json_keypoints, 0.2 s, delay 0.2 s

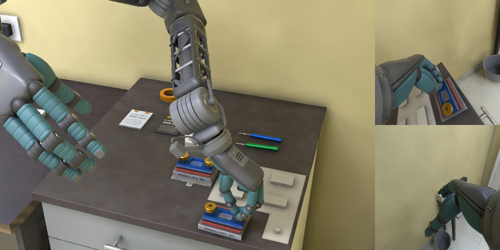R 570 -60 1243, 46 52 -72, 81 -58 10, 96, tips 15 -12 123, 21 106 124, 4 106 125, -13 107 122. L 536 309 853, -1 -1 -100, -96 -26 1, 0, tips 13 -40 123, 23 -54 124, 6 -52 122, -10 -40 60. Base. Camera 966 -362 1547, -54 65 -53, 77 64 -1
{"right": {"points": [515.5, -122.0, 1329.3, 523.6, -26.2, 1237.0, 617.3, -93.8, 1248.0], "thumb": [14.9, -12.0, 123.1], "index": [21.1, 105.6, 124.2], "middle": [3.9, 106.3, 125.3], "ring": [-12.5, 106.7, 121.6]}, "left": {"points": [537.7, 310.3, 972.9, 526.7, 306.8, 853.1, 546.0, 312.1, 852.8], "thumb": [13.5, -39.7, 122.6], "index": [23.2, -53.6, 123.9], "middle": [5.8, -51.5, 121.9], "ring": [-9.7, -40.1, 59.7]}, "base": [0.0, 0.0, 0.000]}

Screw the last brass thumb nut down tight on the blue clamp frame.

{"right": {"points": [515.8, -121.7, 1329.7, 524.1, -25.9, 1237.4, 617.7, -93.5, 1248.5]}, "left": {"points": [536.8, 315.0, 964.7, 526.3, 318.5, 844.8, 545.0, 311.5, 844.6], "thumb": [15.4, -41.1, 122.8], "index": [23.2, -55.1, 123.9], "middle": [5.9, -56.6, 123.9], "ring": [-9.8, -41.6, 57.1]}, "base": [-0.1, 0.2, 0.000]}
